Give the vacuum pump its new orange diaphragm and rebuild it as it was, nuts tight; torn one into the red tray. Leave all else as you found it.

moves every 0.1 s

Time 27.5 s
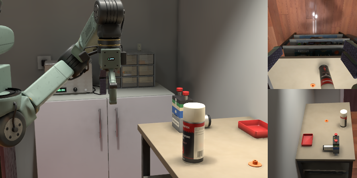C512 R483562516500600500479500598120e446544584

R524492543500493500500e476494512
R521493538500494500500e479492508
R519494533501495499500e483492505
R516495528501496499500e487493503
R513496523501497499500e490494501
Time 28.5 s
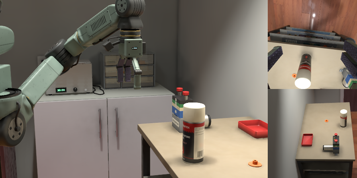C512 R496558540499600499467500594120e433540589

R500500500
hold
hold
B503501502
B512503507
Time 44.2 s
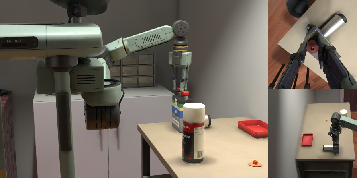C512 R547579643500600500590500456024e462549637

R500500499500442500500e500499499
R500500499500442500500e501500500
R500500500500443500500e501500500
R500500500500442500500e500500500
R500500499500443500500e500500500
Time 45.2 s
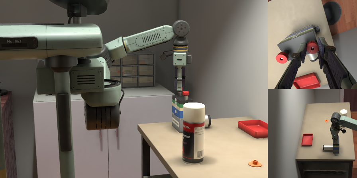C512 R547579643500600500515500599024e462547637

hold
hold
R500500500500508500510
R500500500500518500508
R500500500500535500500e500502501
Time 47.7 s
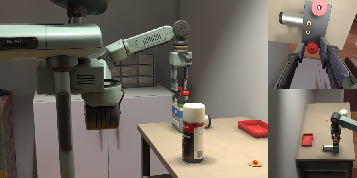C512 R547579643500600500403500474032e463550638

R500500500500557500500e499498499
R500500500500558500500e501502501
R500500500500558500500e499498499
R500500500500557500500e501502501
R500500500500557500500e502506502
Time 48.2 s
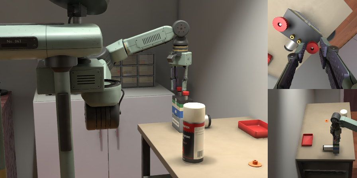C512 R547579643500600500429500571032e463550638

R500500500500558500500e501503501
R500501500500554500500
R500500499500535500500
hold
R500500500
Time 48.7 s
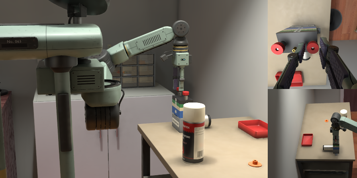C512 R547579643500600500484500599032e464554639

hold
hold
hold
R500500500500492500468
R500500500500482500500e497490496
R500500500500466500500
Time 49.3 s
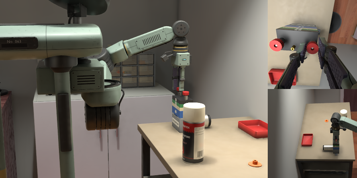C512 R547579643500600500466500594025e463552639

R500499500500452500500
R500499500500445500500e498491496
R500499500500442500500e500498499
R500498500500443500500e501500500
R500498500500442500500e501502501
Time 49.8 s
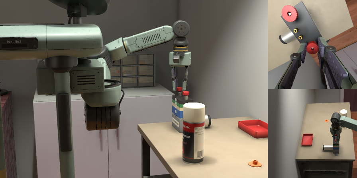C512 R547579643500600500402500522024e462548637

R500498500500442500500e501502501
R500498500500442500500e501500500
R500498500500443500500e500499500
R500498500500444500500e500499500
R500498500500443500500e500499500
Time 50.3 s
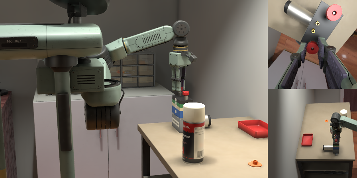C512 R547579643500600500431500428024e462549637

R500498500500442500500e500499499
R500498500500441500500e500499499
R499497500500443500500e500500500
R499497500500442500500e500499500
R500497500500443500500e500499500
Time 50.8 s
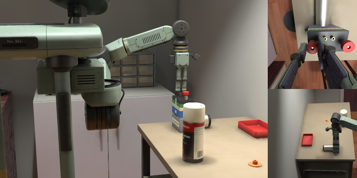C512 R547579643500600500518500402024e462549637

R500497500500442500500e501498499
R500497500500443500500e501499499
R500497500500443500500e500499499
R500497500500443500500e501499500
R500497500500442500500e500499500
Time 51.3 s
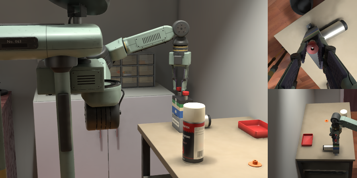C512 R547579643500600500594500467024e462549637

R500497500500443500500e500498499
R500497500500443500500e500498499
R500496500500442500500e501499500
R500496500500443500500e502500500
R500496500500443500500e502499500
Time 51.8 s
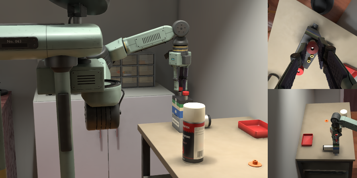C512 R547579643500600500570500572024e462549637

R500496500500442500500e502499500
R500496500500446500500e500496498
R500496500500467500500e500494497
R500496500500487500500
R500496500500497500500
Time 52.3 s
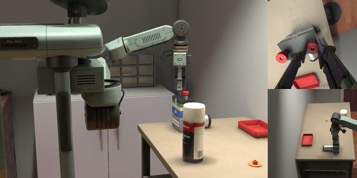C512 R547579643500600500515500599024e462548637

hold
hold
R500496500500508500510
R500496500500518500508
R500497500500535500500e502501501
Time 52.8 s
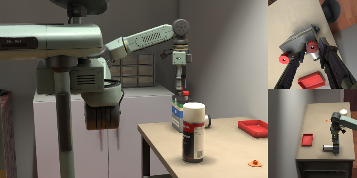C512 R547578643500600500532500595032e462548637

R499501500500549500500e501504502
R499501500500555500500
R500501500500558500500e502505502
R500501500500557500500
R499500500500557500500e499498499
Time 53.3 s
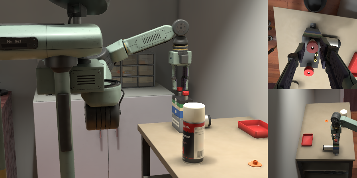C512 R547578643500600500597500523032e463551638

R500500500500558500500
R500500500501557500500e499495498
R500501500500557500500
R500500501500556500500e500497499
R500500501500558500500
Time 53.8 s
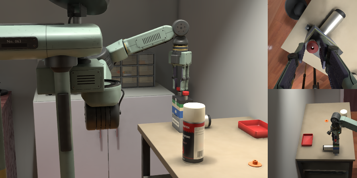C512 R547578644500600500570500428032e463551638

R500500500500558500500e499498499
R500501500500558500500e500500500
R500500500500557500500e499496498
R500500500500557500500e502502501
R500500500500557500500e500498499
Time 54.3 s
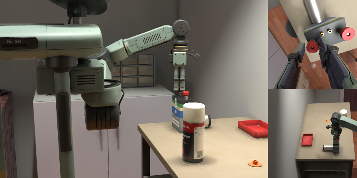C512 R547579643500600500472500404032e463551638

R501500500500558500500e501501501
R500500500500557500500e499498499
R500500500500558500500e500502501
R500500500500557500500e499498499
R501500499500557500500e500500500
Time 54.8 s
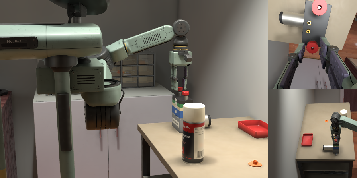C512 R547579643500600500403500475032e463550638

R500501500500558500500e499498499
R500500500500557500500e500503501
R499500500500557500500e499499499
R500500500500557500500e501502501
R500500500500558500500e500502501
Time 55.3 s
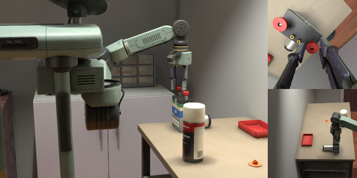C512 R547579643500600500430500571032e463551638

R500500500500557500500e501502501
R500501500500553500500
R500500500500535500500
R500500500500514500500
hold
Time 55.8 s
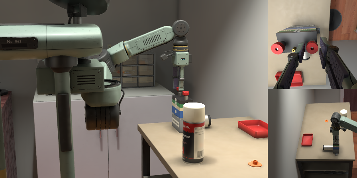C512 R547579643500600500484500599032e464553639

hold
R500501500500492500468
R501501500500482500500
R500500499500466500500e496486494
R500499499500452500500
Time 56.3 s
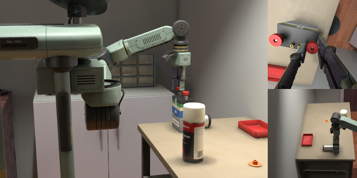C512 R547579643500600500451500587025e463551638

R500499500500445500500e497490496
R500498500500443500500e500497499
R500498500500443500500e500500500
R500498500500445500500e501500500
R500498500500443500500e501500500
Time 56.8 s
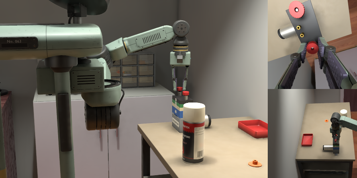C512 R547579643500600500401500514024e462548637

R500498500500443500500e500500500
R500498500500444500500e500500500
R500498500500444500500e500500500
R500498500500443500500e500500500
R500498500500444500500e500500500
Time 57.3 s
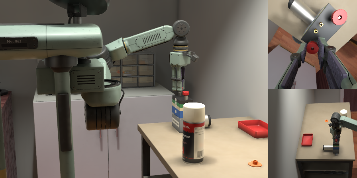C512 R547579643500600500445500416024e462549637

R500498500500443500500e500500500
R500497500500444500500e501500500
R500497500500444500500e500498499
R500497500500444500500e500499499
R500497500500443500500e500500500
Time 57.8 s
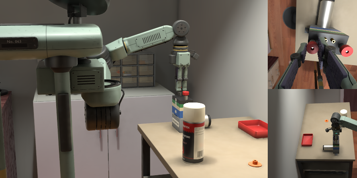C512 R547579643500600500542500409024e462549637

R500497500500444500500e500499500
R500497500500443500500e501499500
R500498500500444500500e500500500
R500500500500444500500e500501500
R500500500500444500500e500500500
